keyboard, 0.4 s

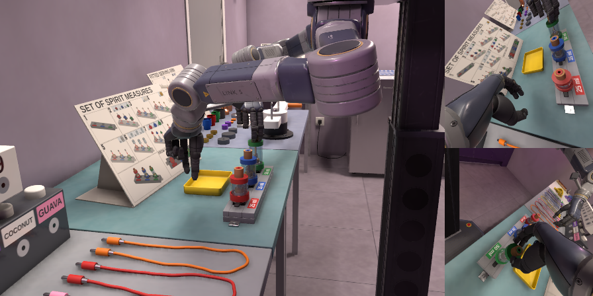R 86 306 1163, 1 100 0, 0 0 -100, 30, tips 15 25 124, 23 69 126, 6 70 125, -10 41 65, -22 40 59. L -80 313 891, 0 100 1, 27 1 -96, 30, tips 15 -24 124, 24 -69 126, 6 -70 125, -10 -40 66, -21 -39 60. Base. Camera 447, -1 28 96, 100 4 0

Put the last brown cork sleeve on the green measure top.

R> r17 w1 ring 0 0 1 little 1 -1 1
